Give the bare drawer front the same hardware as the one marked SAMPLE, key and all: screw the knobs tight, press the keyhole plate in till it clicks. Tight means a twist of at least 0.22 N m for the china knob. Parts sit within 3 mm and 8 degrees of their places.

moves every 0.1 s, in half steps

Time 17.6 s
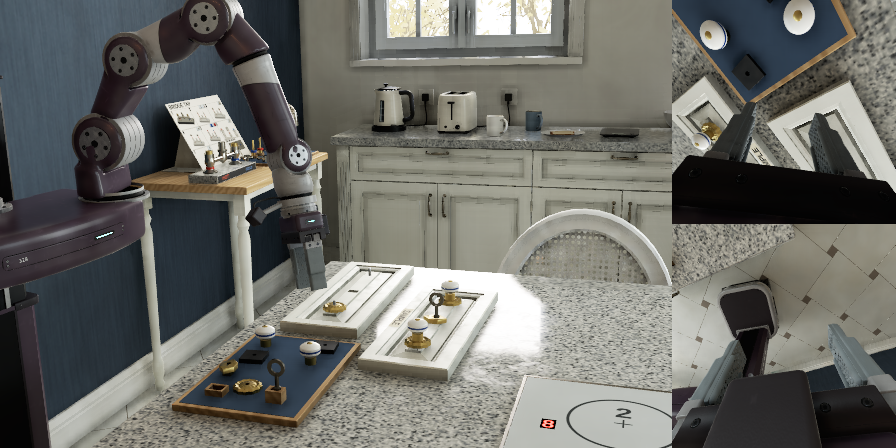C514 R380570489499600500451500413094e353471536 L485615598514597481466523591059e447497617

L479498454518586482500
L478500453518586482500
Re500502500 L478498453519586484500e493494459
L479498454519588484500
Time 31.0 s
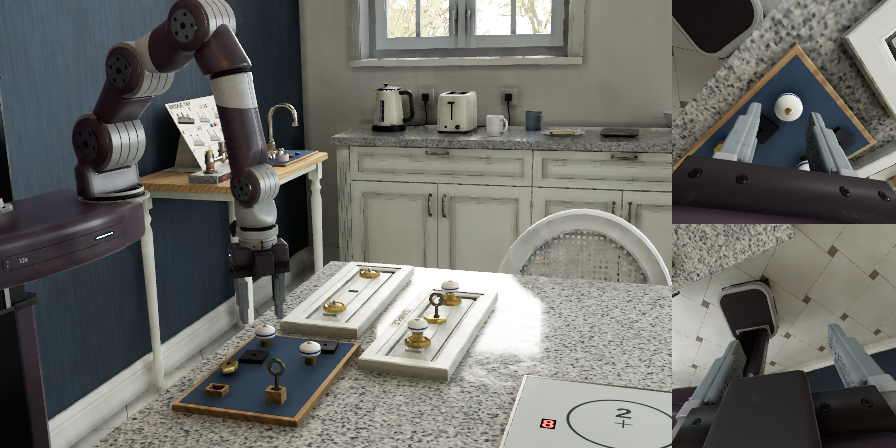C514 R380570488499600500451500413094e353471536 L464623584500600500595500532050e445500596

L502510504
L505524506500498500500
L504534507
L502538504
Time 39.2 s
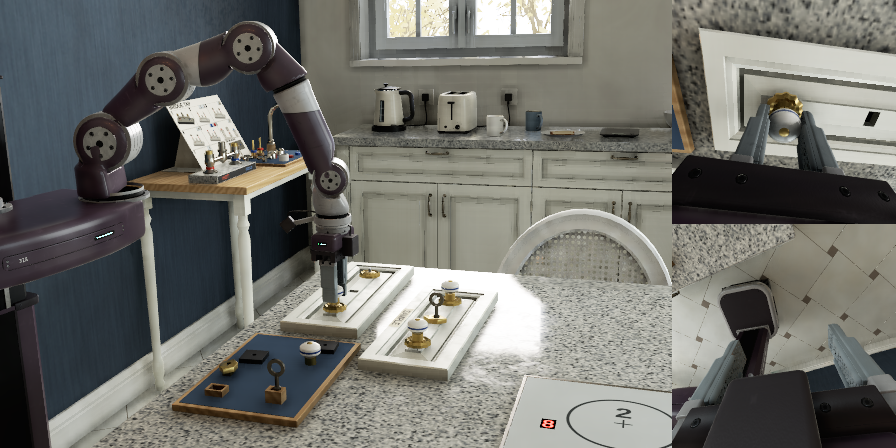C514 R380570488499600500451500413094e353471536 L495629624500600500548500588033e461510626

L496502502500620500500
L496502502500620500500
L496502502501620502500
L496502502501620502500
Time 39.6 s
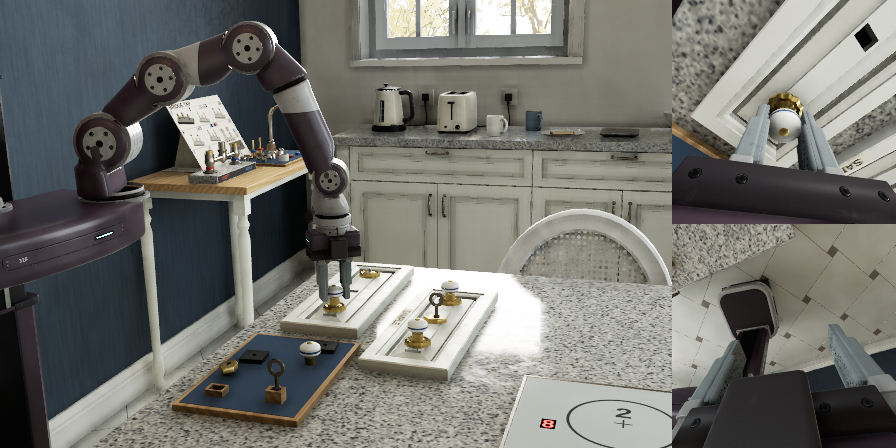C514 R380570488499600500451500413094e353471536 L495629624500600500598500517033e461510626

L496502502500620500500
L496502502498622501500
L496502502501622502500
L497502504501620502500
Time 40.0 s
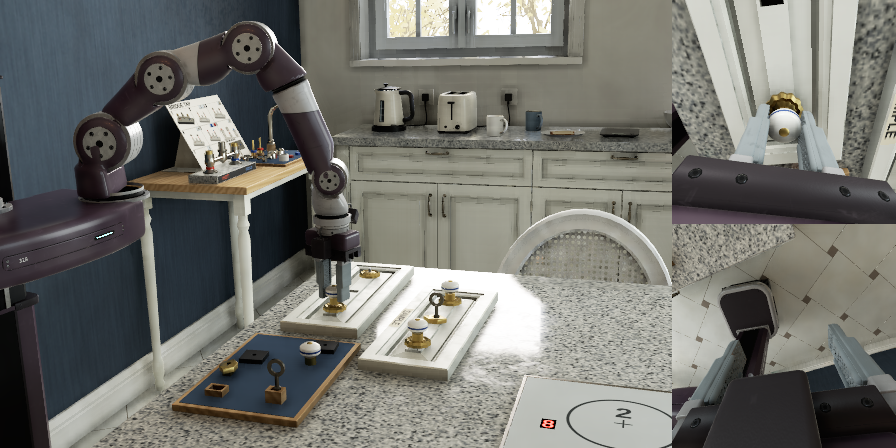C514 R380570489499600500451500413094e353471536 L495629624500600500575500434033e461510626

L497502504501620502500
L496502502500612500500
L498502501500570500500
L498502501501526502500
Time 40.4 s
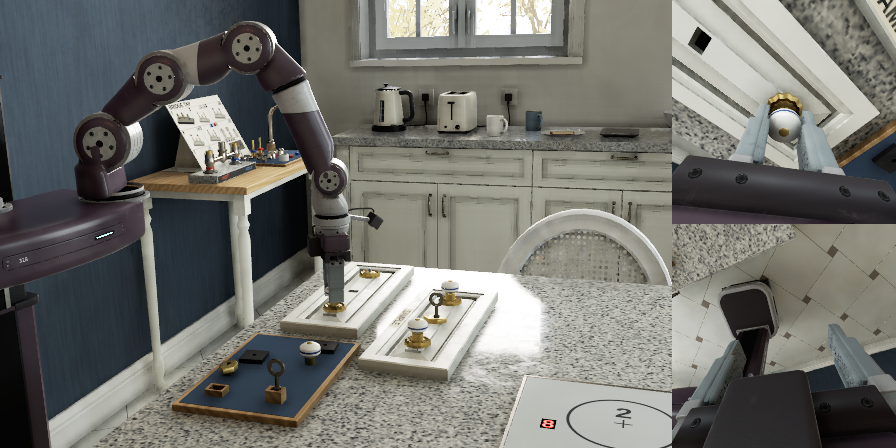C514 R380570489499600500451500413094e353471536 L495629624500600500520500402033e461510626

hold
hold
L498502501500450500514
L498502501500402500509
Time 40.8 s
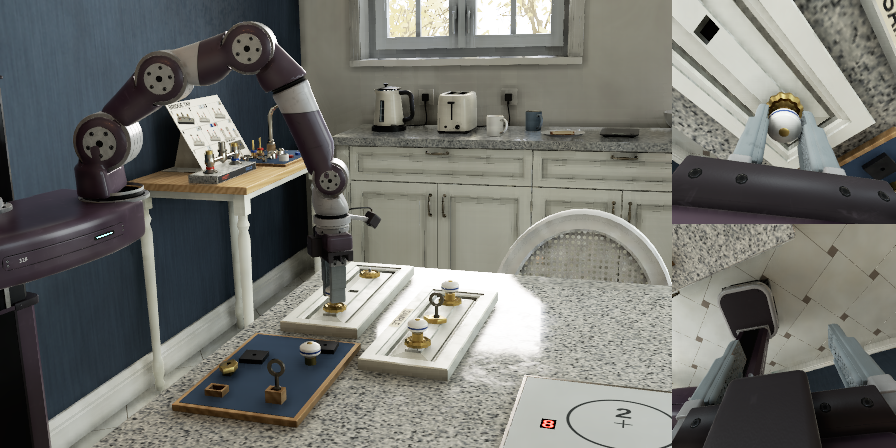C514 R380570489499600500451500413094e353471536 L495629624500600500543500410046e461510626

L498502501502382499500
L498498501502380499500
L496498502502380499500
Re500502500 L496498502500380500500e507496501
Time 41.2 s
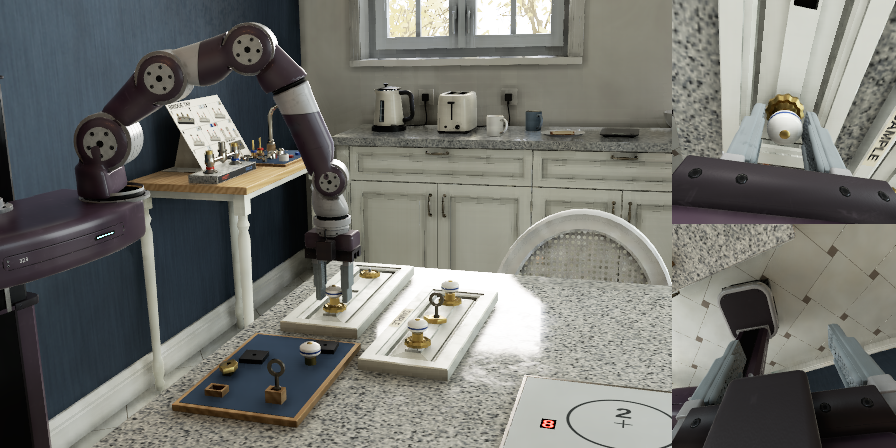C514 R380570489499600500451500413094e352471536 L494629624500600500597500477042e461511626

L498498501500380500500
L498498501500380500500
L498498501502380499500
L498498501502382499500
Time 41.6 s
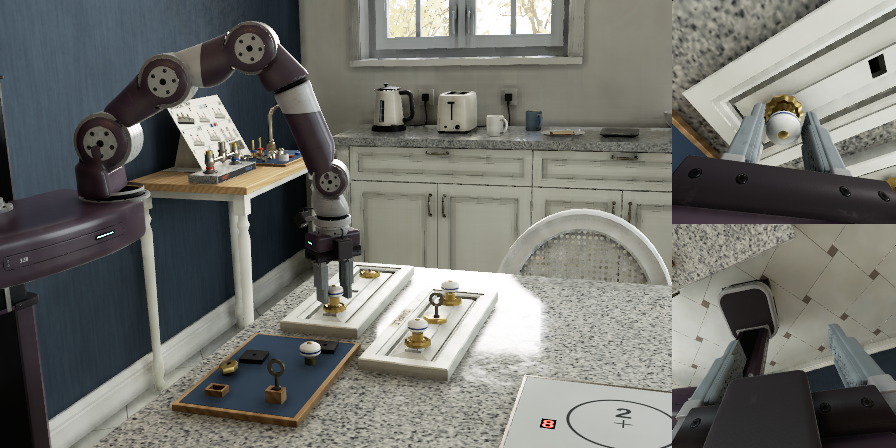C514 R380570489499600500451500413094e352471536 L495629624500600500585500553042e462510626

L497498499500382500500
L497498499499380498500
L498498501501380497500
L498498501500382500500
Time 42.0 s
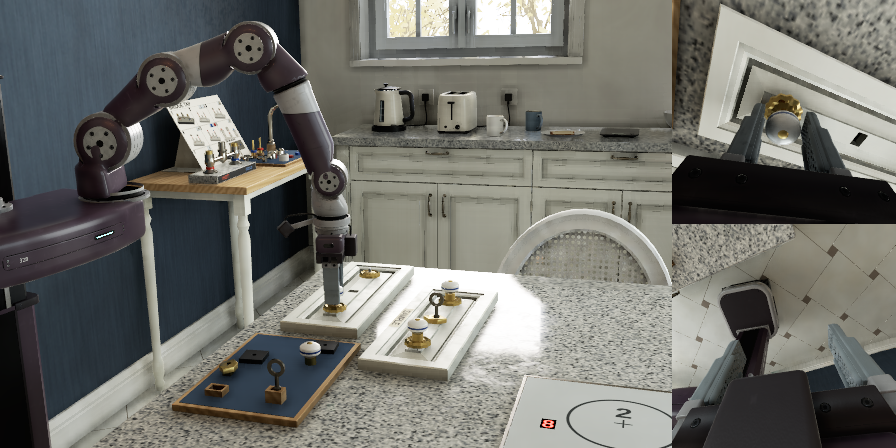C514 R380570489499600500451500413094e352471536 L495629624500600500500500600042e462510626

L497498499500382500500
L498498501500380500500
L498498501500380500500
L498498501500380500500
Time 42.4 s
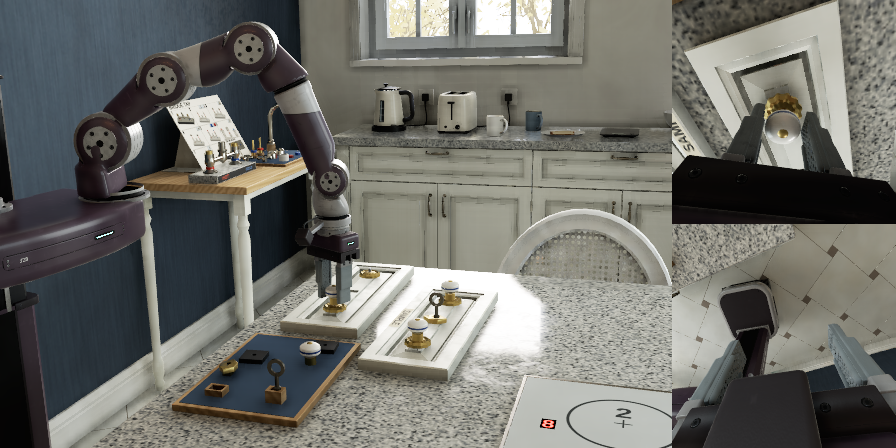C514 R380570489499600500451500413094e352471536 L494629624499600500422499563042e462510626

L498498501501382497500
L498498501501382497500
L497498499500380500500
L497498499500380500500
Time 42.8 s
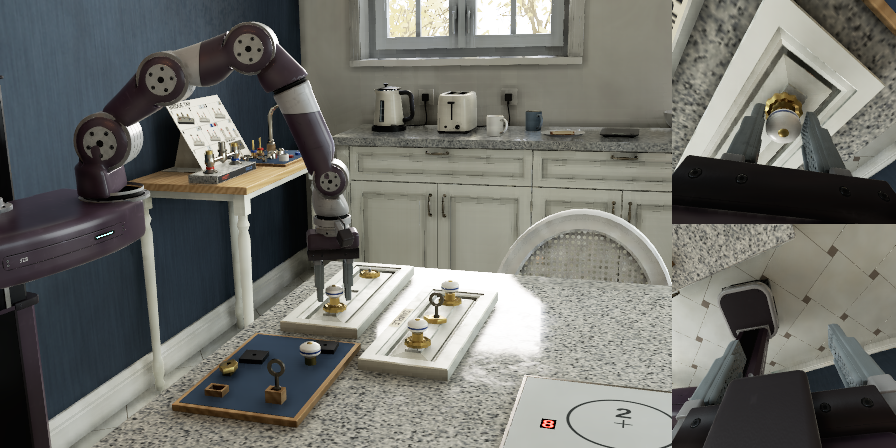C514 R380570489499600500451500413094e352471536 L494629624499600500402499478042e461510626

L498498501502382499500
L500498500502382499500
L500498500501380497500
L498498501501388497486
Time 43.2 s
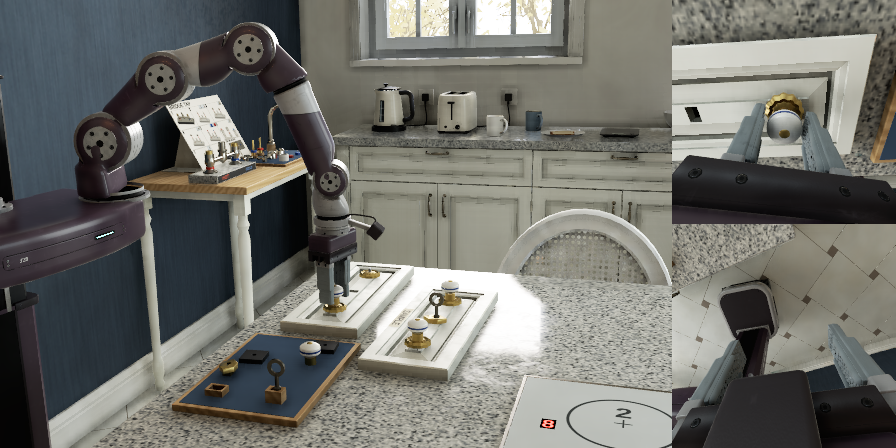C514 R380570489499600500451500413094e352471536 L495629624500600500456500410042e461510626

L498498501500432500500
L497498499500484500500
L498498501500546500500
L498498501500596500500
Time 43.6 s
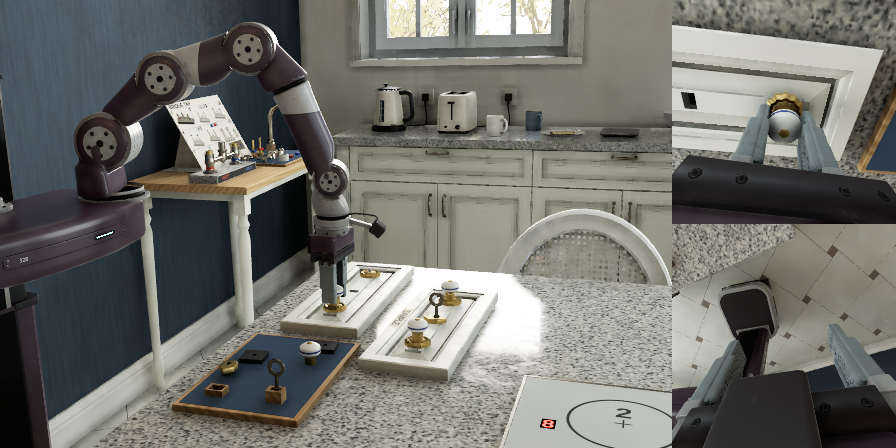C514 R380570489499600500451500413094e352471536 L495629624500600500451500413033e461510626

L498498501500618500494
L497498499498620501500
L497498499498618501500
L497498499498620501500
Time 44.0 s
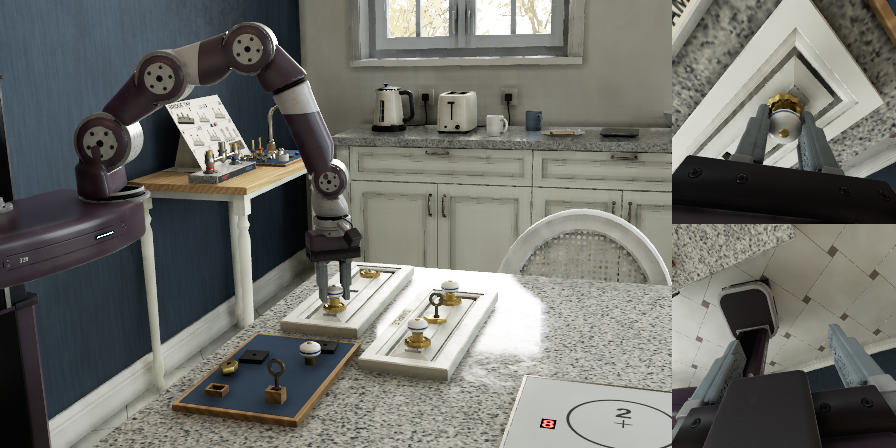C514 R380570489499600500451500413094e352471536 L495629624500600500404500473033e461510626

L497498499499620503500
L497498499499620503500
L496498500501618502500
L496498500501618502500
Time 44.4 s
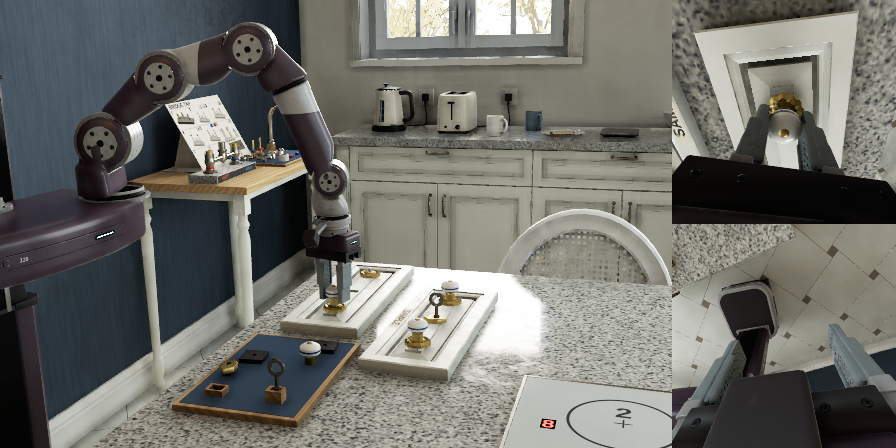C514 R380570489499600500451500413094e352471536 L495629624501600500426500567033e461510626

L496498500501620502500
Re500502500 L496498500501620502500e508498498
L496498500501620502500
L496498500501620502500
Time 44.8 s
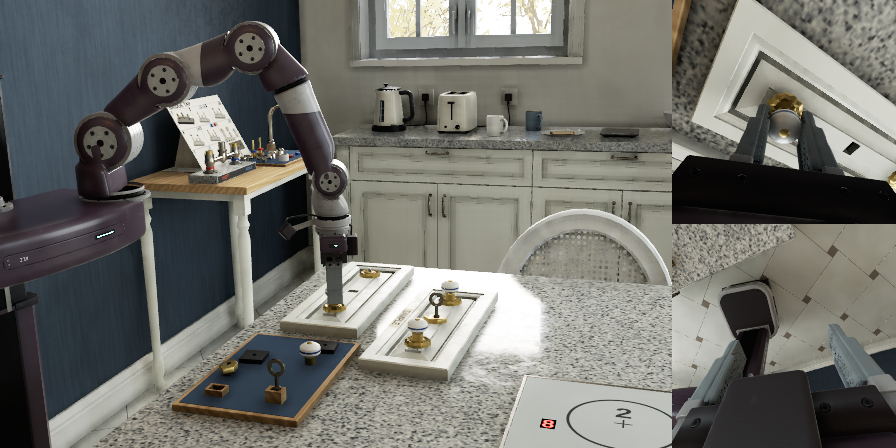C514 R380570489499600500451500413094e352471536 L495629624501600500506500600033e462510626

L496498500501620502500
L496498502501620502500
Re504494494 L496498502501618502500e498502501
L496498502500618500500
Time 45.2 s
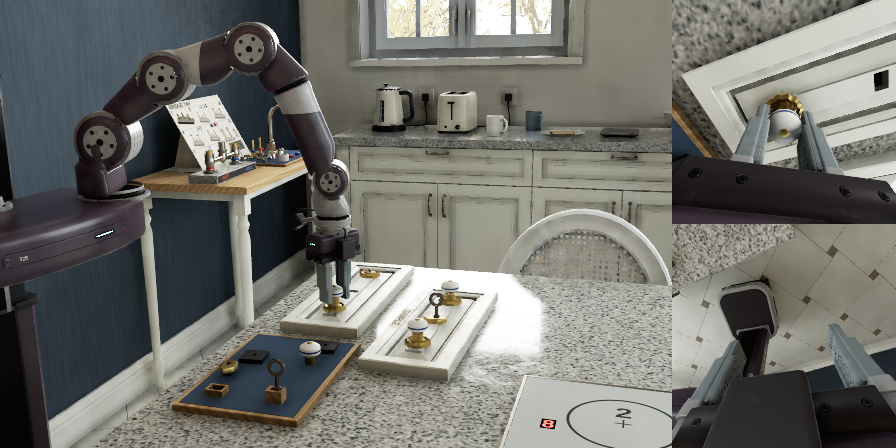C514 R380570488499600500451500413094e352471536 L495629624500600500582500558033e462510626

L496498502500620500500
L496498502500620500500
L496498502500618500500
L497498504501618502500
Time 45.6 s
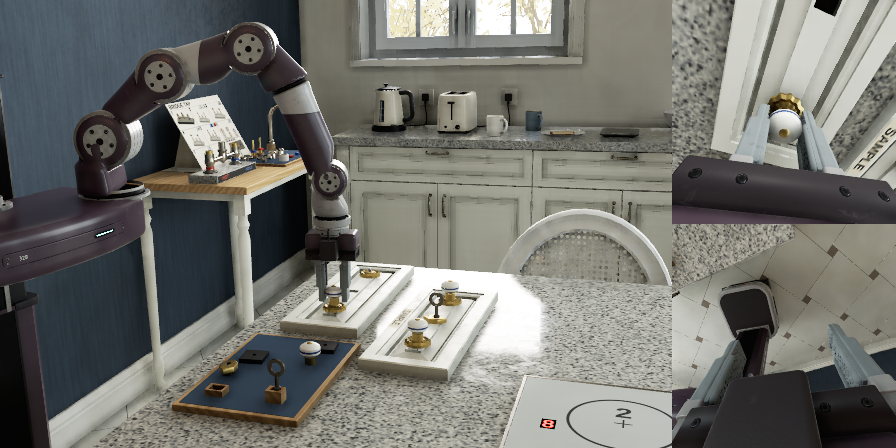C514 R380570489499600500451500413094e353470536 L495629624500600500596500473033e461510626

L499498503501620502500
L499498503500620500500
L499498503500618500500
L499498503500610500500
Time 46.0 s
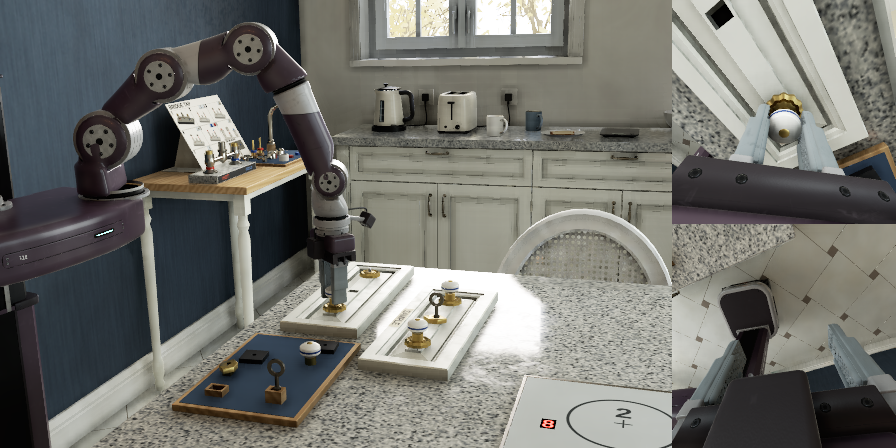C514 R380570489499600500451500413094e353471536 L494629624500600500539500408033e461510626

L499498503500570500500
L498498501500526500500
hold
hold
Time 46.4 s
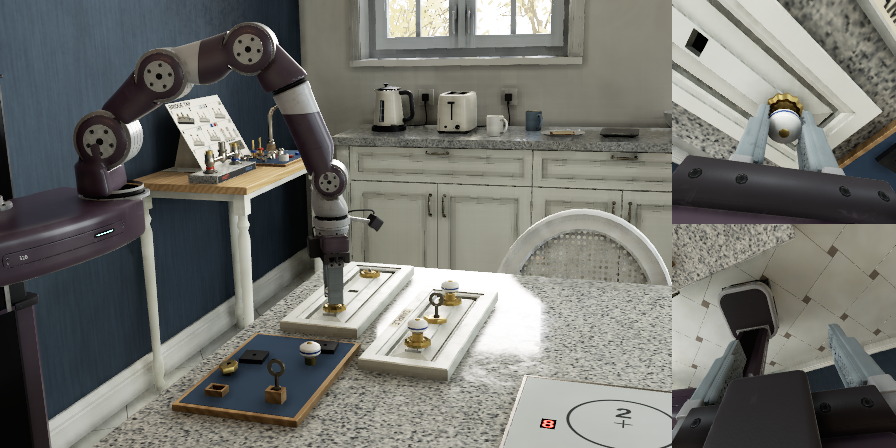C514 R380570489499600500451500413094e353471536 L494629624500600500519500402033e461510626

L498498501500450500514
L500498500500400500509
L498498501502382499500
L498498501502380499500
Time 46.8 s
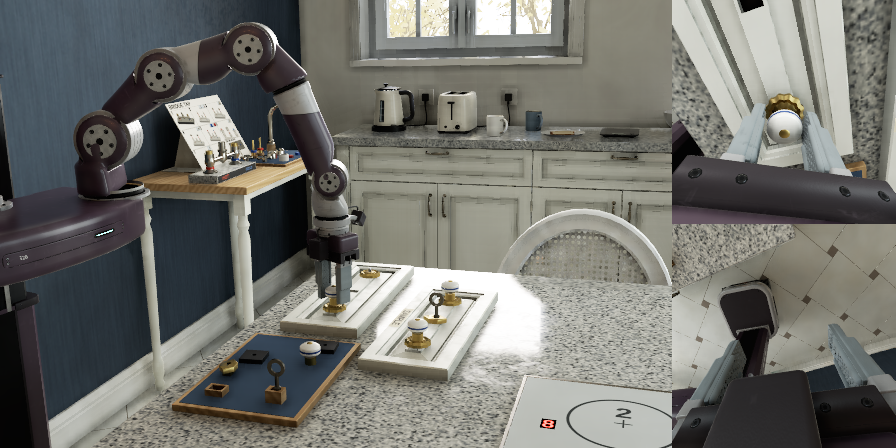C514 R380570489499600500451500413094e353471536 L494629624500600500570500429042e461511626

L498498501500380500500
L500498500500380500500
L500498500502380499500
L498498501502382499500
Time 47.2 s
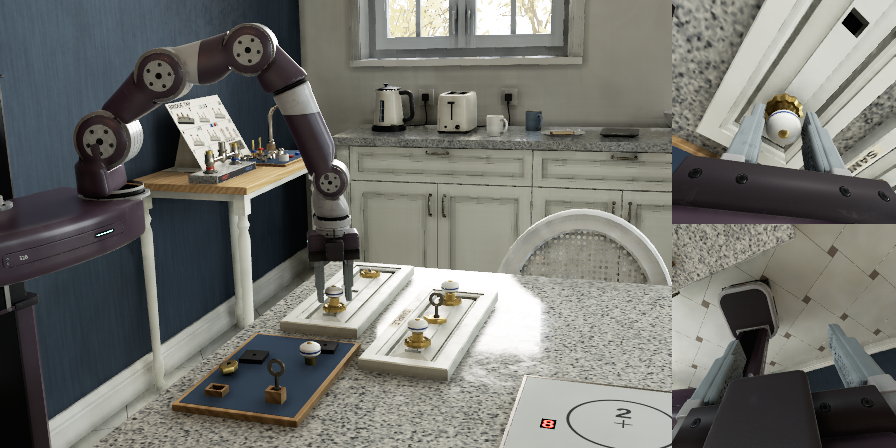C514 R380570489499600500451500413094e353471535 L495630624500600500599500511042e461511626

L498498501500382500500
L497498499499380498500
L497498499499380498500
L498498501500382500500
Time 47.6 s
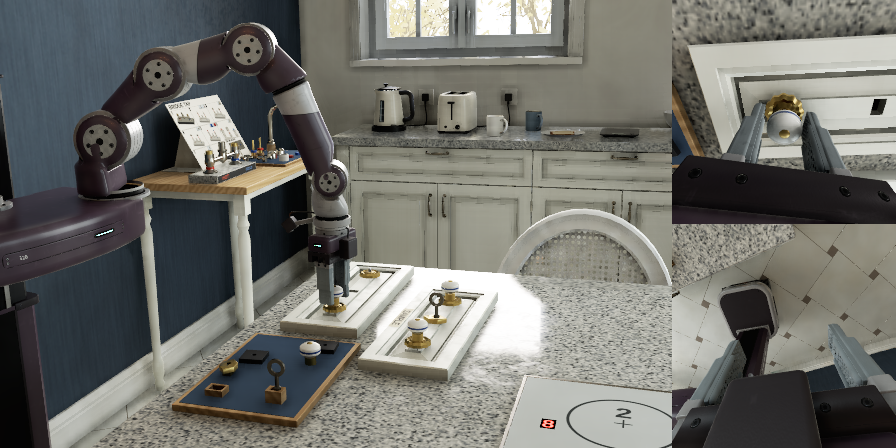C514 R380570489499600500451500413094e353471536 L495630624500600500553500585042e461511626

L498498501500382500500
L498498501502380499500
L498498501500380500500
L498498501500380500500
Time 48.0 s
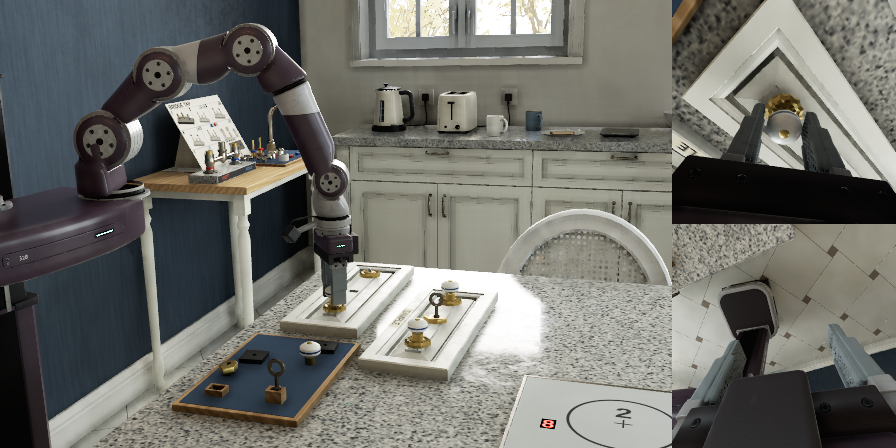C514 R380570489499600500451500413094e353471535 L495630624500600500457500590042e461511626

L498498501500382500500
L497498499501382497500
L497498499501382497500
L497498499500380500500
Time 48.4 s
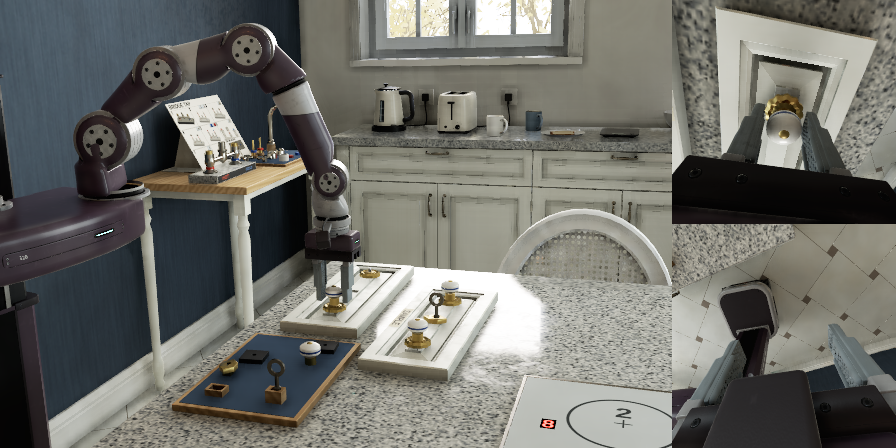C514 R380570489499600500451500413094e353471535 L495629624500600500403500523042e461511626

L498498501500380500500
L496498502500382500500
L496498502502382499500
L498498501502380499500
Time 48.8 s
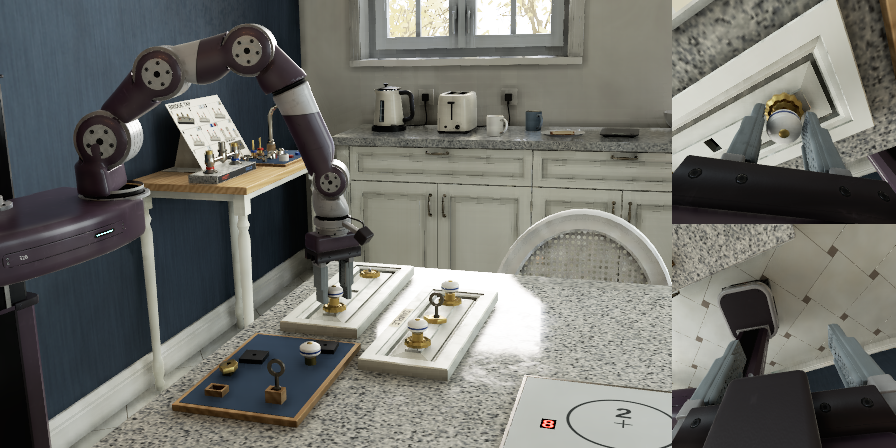C514 R380570489499600500451500413094e353471536 L494630624499600500415500448042e461511626

L499498498501380497500
L498498501501388497486
L498498501500432500500
L498498501500484500500
